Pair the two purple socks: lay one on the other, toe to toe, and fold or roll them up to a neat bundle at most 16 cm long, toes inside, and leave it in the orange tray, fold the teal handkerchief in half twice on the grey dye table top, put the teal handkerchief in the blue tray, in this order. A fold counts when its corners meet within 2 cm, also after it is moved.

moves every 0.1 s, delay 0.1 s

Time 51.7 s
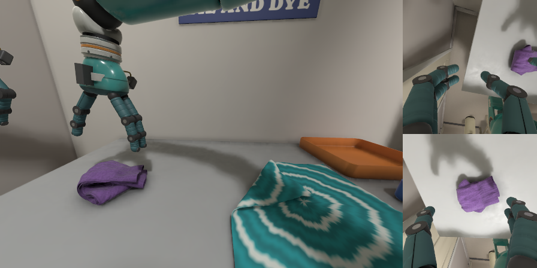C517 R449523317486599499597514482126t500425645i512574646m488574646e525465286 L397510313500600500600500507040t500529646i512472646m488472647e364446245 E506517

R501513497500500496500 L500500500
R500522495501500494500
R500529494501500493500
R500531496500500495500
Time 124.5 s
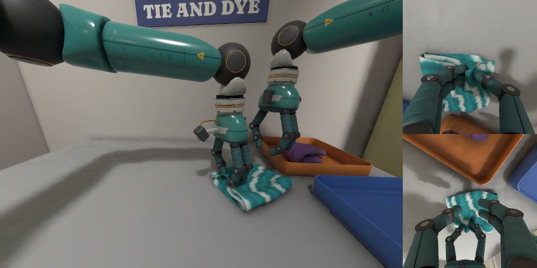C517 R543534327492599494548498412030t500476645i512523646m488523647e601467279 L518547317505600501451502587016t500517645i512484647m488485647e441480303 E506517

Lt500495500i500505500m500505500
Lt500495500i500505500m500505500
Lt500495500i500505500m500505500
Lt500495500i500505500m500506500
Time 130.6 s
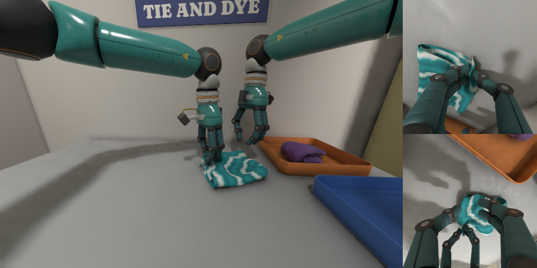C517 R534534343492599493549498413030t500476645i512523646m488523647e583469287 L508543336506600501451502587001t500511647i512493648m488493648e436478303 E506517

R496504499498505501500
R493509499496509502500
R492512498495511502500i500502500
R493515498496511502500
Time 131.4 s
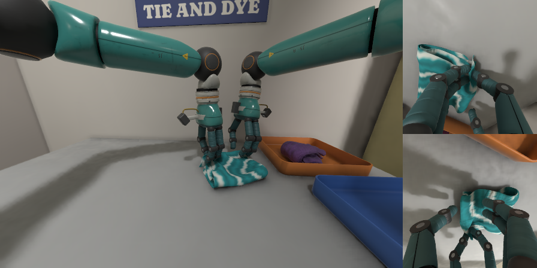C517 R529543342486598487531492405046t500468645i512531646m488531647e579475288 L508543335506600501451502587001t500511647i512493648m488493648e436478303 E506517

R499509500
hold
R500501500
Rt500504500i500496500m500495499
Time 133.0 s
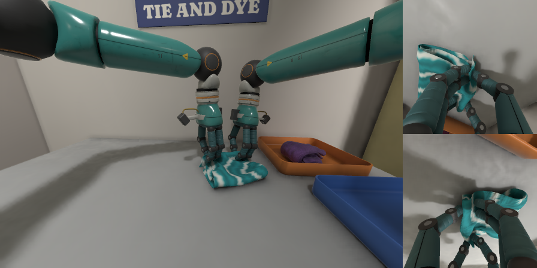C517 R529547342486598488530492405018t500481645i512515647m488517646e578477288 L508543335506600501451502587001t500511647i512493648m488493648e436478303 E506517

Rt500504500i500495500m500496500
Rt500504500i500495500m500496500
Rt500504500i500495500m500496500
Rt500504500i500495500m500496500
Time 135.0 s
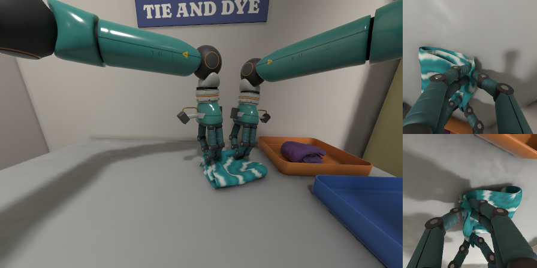C517 R529545342486598488530492405000t500488646i512505648m488506647e579476288 L508542335506600501453502588001t500511647i512493648m488493648e436477303 E506517

R500479500 L500483501501506501500
R499480503500500499500 L499485503501506501500
R497485508 L497488508500506500500
R495490514 L495491514500506500500
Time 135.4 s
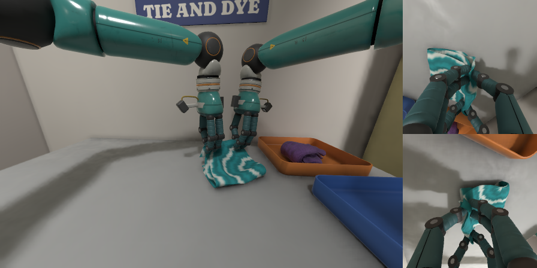C517 R529537342487598488530492405000t500488646i512505648m488506647e579472288 L508535336505600502460500592000t500511647i512493648m488493648e436473303 E506517

R494494518 L494494518500506500500
R494496519 L494496519500506500500
R495497515 L496497515500504500500
R497499510 L497498510501503500500
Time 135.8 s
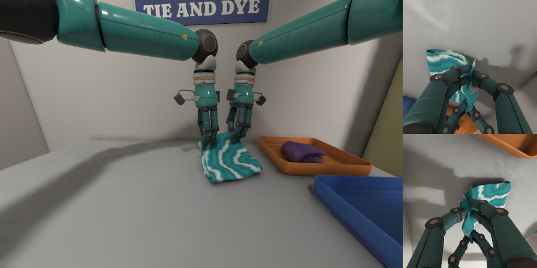C517 R526533349487598487530492405000t500488646i512505648m488506647e568471290 L505532343505600501469501595000t500511646i512493648m488494648e438472304 E506517

R499499505
R500499501501500500500
hold
hold
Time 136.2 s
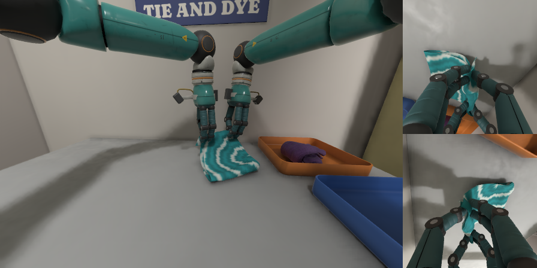C517 R526533352487598488530492405000t500488646i512505648m488506647e564471291 L505532345505600502471500596000t500511646i512493648m488494648e438471304 E506517

hold
R499503502 L499503502
R499506504 L499506504499500500500
R498511507 L498511507
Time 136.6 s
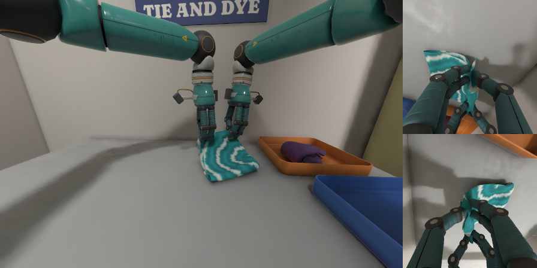C517 R526533352487598488530493405000t500488646i512505648m488506647e564471291 L504532346505600502471500596000t500511646i512493648m488494648e438472304 E506517

R497514509 L497514509
R497514507 L498514507
R498512505 L498512505
R500512503e458508494 L499511503500499500500
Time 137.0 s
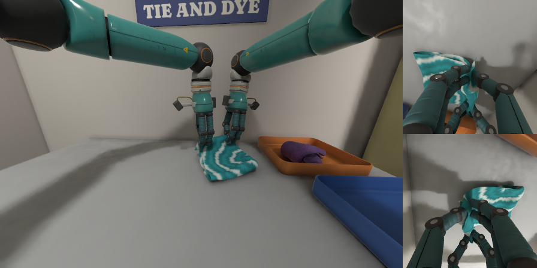C517 R525539355487598488530492405000t500488646i512505648m488506647e554474291 L503537349505600501471501596000t500511646i512493648m488494648e440475303 E506517

R500512500 L500512501
R500513498e507507501 L500513498
R502513498e532506504 L502513495
R503511495500501500500e535504504 L503511494
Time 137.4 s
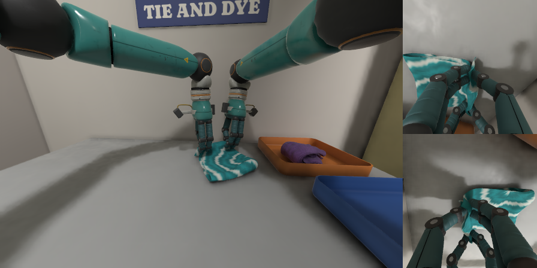C517 R525545356487598488530492405000t500488646i512505648m488506647e550478290 L503544349505600501470501595000t500511646i512493648m488494648e441478303 E506517

R502510493e529503502 L502509493
R502508493 L501508494
R502506494 L501506495
R502504496 L501505496
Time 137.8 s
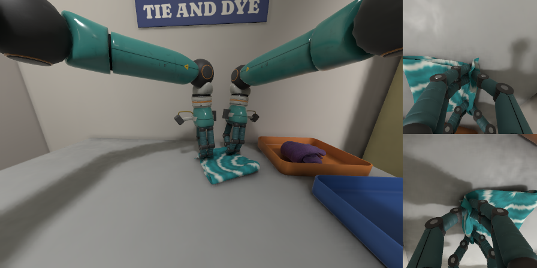C517 R525548353487598488529492405000t500488646i512505648m488505647e558479291 L504547347505600501470501595000t500511646i512493648m488494648e440480303 E506517

R501504498
hold
hold
R501504499t500512495i500490495m500492496 L500503498t500485493i500511494m500511494
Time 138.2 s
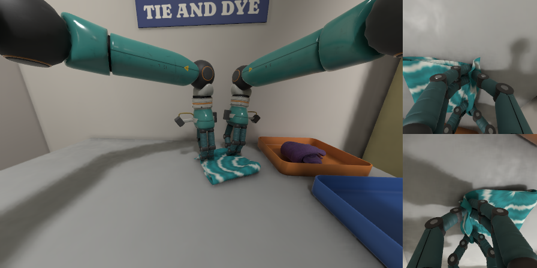C517 R526549352487598488529493405000t500488646i512505648m488505647e561479291 L505547346505600501470500595000t500511646i512493648m488494647e440480303 E506517

R502504498t500508497i500495497m500497498 L500503497t500491496i500506497m500506497
R502504497t500495499i500509499m500509500 L501503497t500504499i500493499m500492499
R502503497t500500499i500505499m500505500 L501503497t500501499i500497499m500496499
R501503497t500490500i500514499m500513500 L501503497t500510500i500489499m500487500
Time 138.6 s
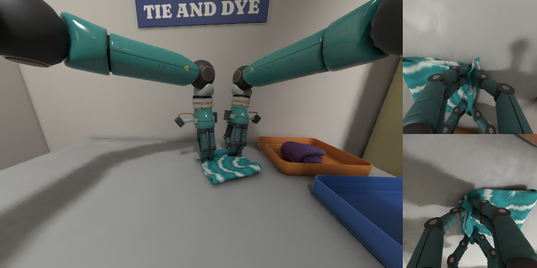C517 R526549351487598488529492405005t500487645i512508647m488509647e563479291 L505548345505600501470501595004t500511645i512490647m488491646e440480303 E506517

R501501498t500495501i500510500m500505500 L501502497t500506500i500493500m500495500
R501501498t500486500i500518500m500511500 L501501497t500515500i500484499m500489500
R501501498t500491500i500509500m500504500 L501501498t500509500i500489500m500494500
Rt500482500i500510500m500511500 L500501499t500516499i500482499m500486500
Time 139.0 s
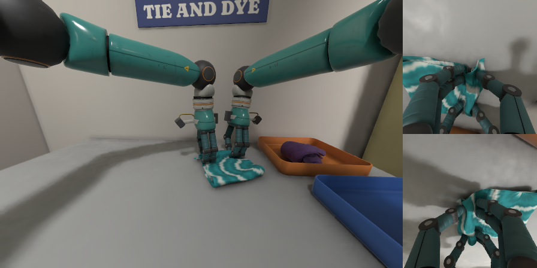C517 R526549350487598488529492405025t500479645i512522646m488519647e565479290 L505548344505600501470501595025t500522645i512479646m488481646e439480303 E506517

Rt500480500i500509501m500512500 Lt500518499i500484500m500482500
Rt500481500 L500501500t500517499i500486500m500482500
Rt500486500 Lt500504501i500497501m500486500
Rt500493500i500501500 Lt500495501i500503501m500502500
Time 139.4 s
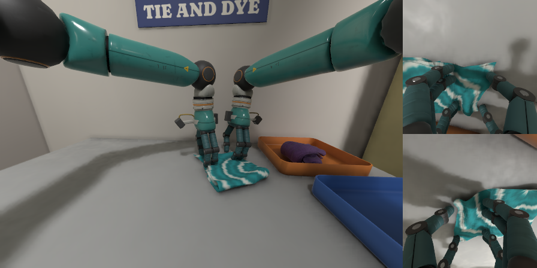C517 R526549350487598488529493405054t500460645i512532647m488531647e566479290 L505548344505600501470501595060t500541644i512463646m488464646e439480303 E506517

Rt500497500 Lt500488500i500508500m500512499
Rt500501501 Lt500485498i500511499m500517498
Rt500503501 Lt500488498i500510499
Rt500504501 Lt500492498i500508499m500509499
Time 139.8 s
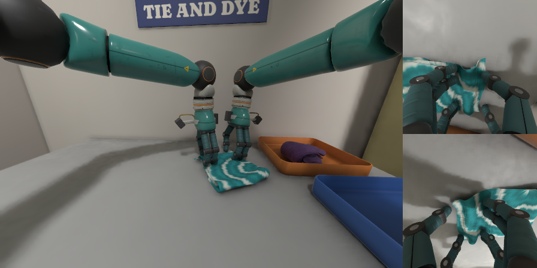C517 R526549350487598489529493405057t500458645i512532647m488532647e566479290 L505548344505600501470501595034t500526644i512472645m488477645e439480303 E506517

Rt500505501 Lt500497500i500505500m500505500
R501502499t500507501 Lt500500501m500502501
Rt500507500 Li500501501
Rt500507500 Lt500501501m500500501
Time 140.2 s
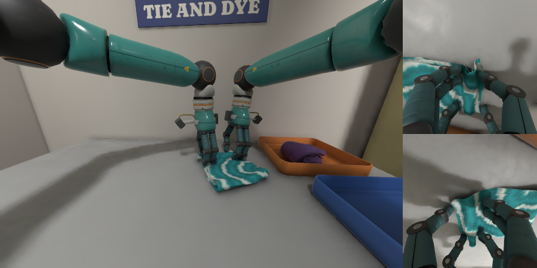C517 R526549350487599489529493405054t500462646i512532647m488532647e566479290 L505548343505600501470501595027t500523644i512477645m488481645e439480303 E506517

R500502499t500503500i500503500m500503500 L500500500t500501501i500500501m500500501
R500499499 L500497500t500504501i500497501m500496501
R500495499t500506500i500495500m500495500 L500494500t500502501i500499501
R500492500i500495500m500495500 L500492500i500499501m500495501
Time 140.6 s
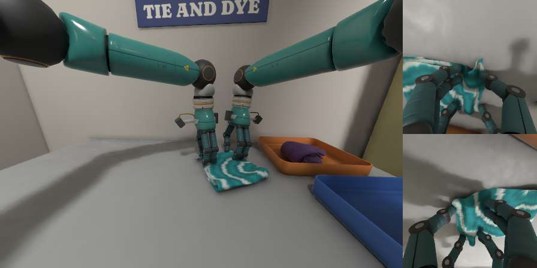C517 R526549350487598488529493405052t500465646i512534647m488534647e566479290 L505547343505600501470501595031t500526645i512476646m488479646e439480303 E506517

R500491500t500506500i500495500m500495500 L499491500
R501489501t500505500i500495500m500495500 L497489500m500498500
R502486503499499501500t500505499i500496499m500496499 L494486501500501499500
R503485505t500502500i500497500m500497500 L490485501i500500499
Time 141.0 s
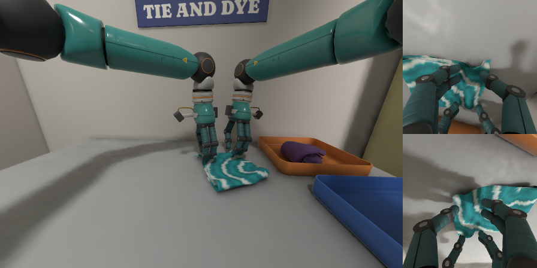C517 R527544350487598488529492405038t500472646i512527647m488527647e567477290 L504543343505600501470501596034t500526645i512475647m488475647e438478303 E506517

R502487505t500504499i500497499m500497499 L488487500
R502490504t500499500i500499500m500499500 L490490500
R502494503t500499500 L493494500
L496498500
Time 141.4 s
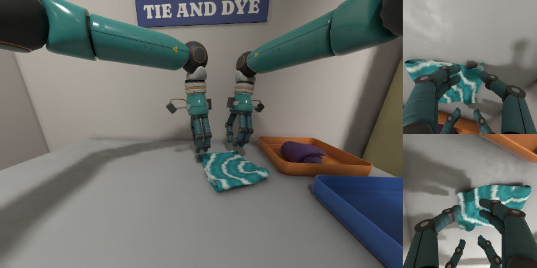C517 R528539352486598487530492405033t500475645i512525646m488525646e564474291 L500537344506600501471501596034t500526645i512475646m488475646e433475303 E506517

hold
hold
hold
L499501500500500498500t500503500i500497500m500497500
L498502500501500495500
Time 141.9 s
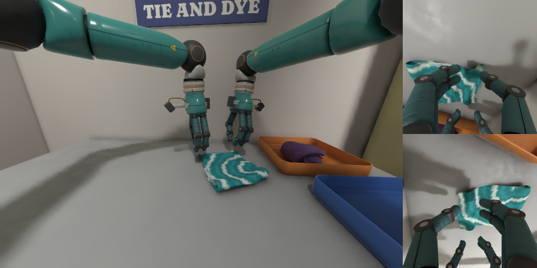C517 R528539352486598487530492405034t500474645i512525646m488525646e564474291 L499537344506600501471501596034t500526645i512475646m488475646e431475303 E506517

L495504500503500490500
L493505500504499486500
L491506499505499484500
L491506499505500483500
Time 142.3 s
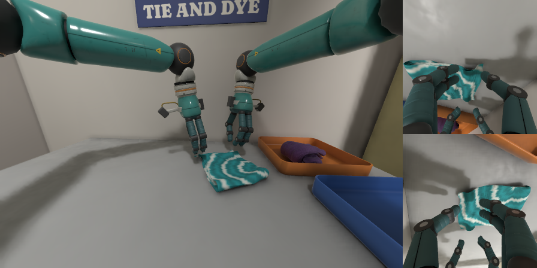C517 R528539352486598487530492405034t500474645i512525646m488525646e564474291 L498539344520598504471502596039t500529645i512472646m488472647e422477301 E506517

L492506499505500483500
L492506499505499483500
L492506499505499484500e470512484
L493506500504500485500
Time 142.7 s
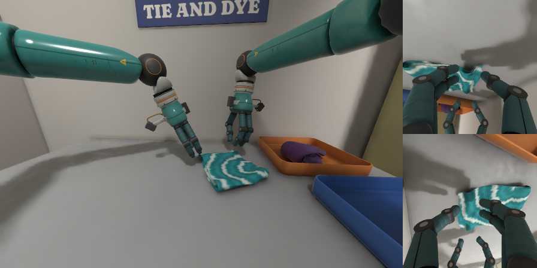C517 R528539352486598487530492405034t500474645i512525646m488525646e564474291 L495541344543589512470502595039t500529645i512472646m488472647e407484295 E506517

L495504500503500489500
L496503500502500493500
L498501500501500496500
R500500500 L499501500
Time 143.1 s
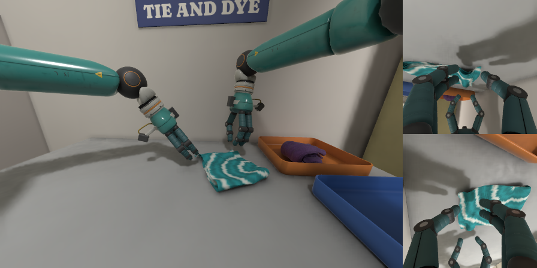C517 R528538352486598487530492405034t500474645i512525646m488525646e564474291 L493542344558580516471502596039t500529645i512472646m488472647e398488290 E506517

hold
hold
L502500499499500502500t500495500i500504500m500505500
L503500497498499505500
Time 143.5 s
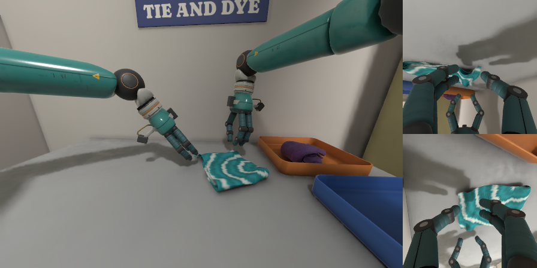C517 R528538352486598487530492405034t500474645i512525646m488525646e564474291 L492542344559579516470502595039t500529645i512472646m488472647e398488289 E506517

L506500494495498508500t500495500i500504500m500505500
L509500492493497511500t500495500i500504500m500505500
L510500492493496513500t500495500i500504500m500505500
L510500491493496514500t500495500i500504500m500505500
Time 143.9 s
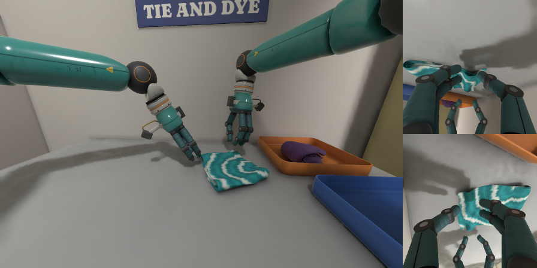C517 R528538352486598487530492405034t500474645i512525646m488525646e564474291 L495543341547588512467505594027t500522645i512478646m488479647e403485293 E506517

L510500491492496514500t500495500i500504500m500505500
L510500492492496514500t500495500i500504500m500505500
L509502493493496513500t500495500i500504500m500505500
L509504495494497511500t500495500i500504500m500505500
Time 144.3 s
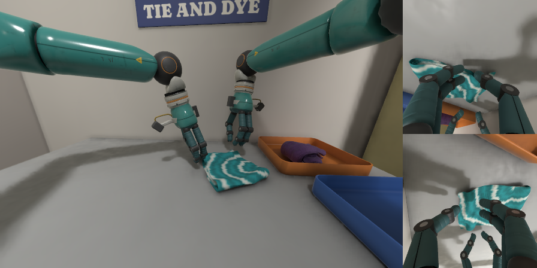C517 R528538352486598487530492405034t500474645i512525646m488525646e564474291 L499543337527596504460508591015t500516645i512482646m488485647e415481299 E506517

L508506498496498509500t500495500i500504500m500505500
L507507499497498507500t500495500i500504500m500505500
L506506500497499505500t500495500i500504500m500505500
L504504500498499503500t500495500i500504500m500505500
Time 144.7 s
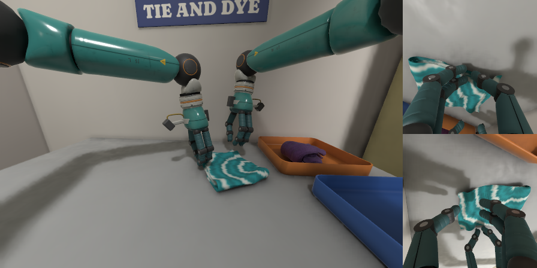C517 R528538352486598487530492405034t500474645i512525646m488525646e564474291 L502546336514599498455509589003t500509645i512487646m488491647e428480302 E506517

Li500504500m500505500
Li500504500
L500500500i500504500
Li500504500
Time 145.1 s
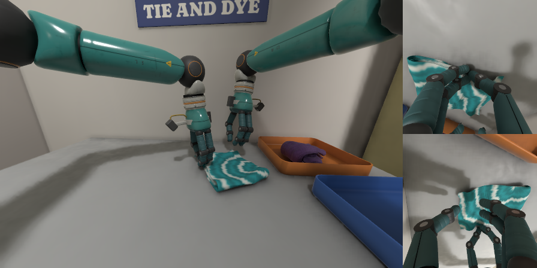C517 R528538352486598487530492405034t500474645i512525646m488525646e564474291 L502546336513599497454509589000t500506645i512491646m488495647e429480302 E506517

Lt500505500i500498500m500495500
L500500499500501500500t500514500i500489500m500487500
L501499498t500518500i500483500m500482500
L501498495499502500500
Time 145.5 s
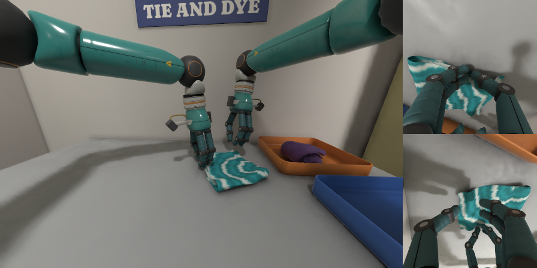C517 R528538352486598487530492405034t500474645i512525646m488525646e564474291 L502546335513599497455509589010t500514646i512487646m488488647e429480302 E506517

L502496494498503499500
L502496493498503499500i500497500
L502496493499503499500
L502497494499504499500
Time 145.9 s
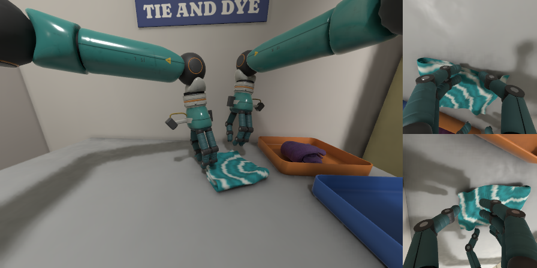C517 R528538352486598487530492405034t500474645i512525646m488525646e564474291 L503545333514599494459511590031t500525645i512477646m488477647e428480302 E506517

L501499495499503500500
L501501497499502500500
L501502498499502500500
L501501499499502500500
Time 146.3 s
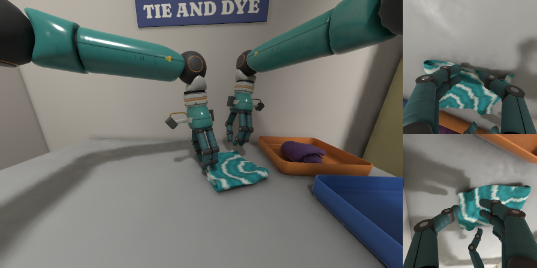C517 R528538352486598487530492405034t500474645i512525646m488525646e564474291 L504544331514599493463512592031t500525645i512477646m488476647e428480302 E506517

L500501500
hold
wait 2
L500502500
L501506500
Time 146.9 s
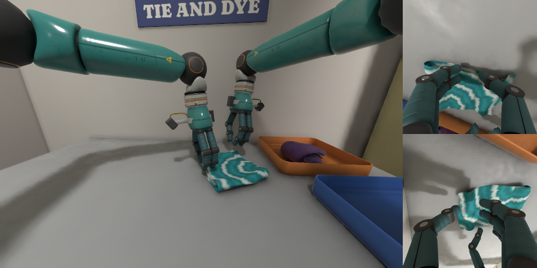C517 R528538352486598487530492405034t500474645i512525646m488525646e564474291 L504545331514599492464513592031t500525645i512477646m488476647e429480302 E506517

L501508499
L500506499
L500505499
L500505499
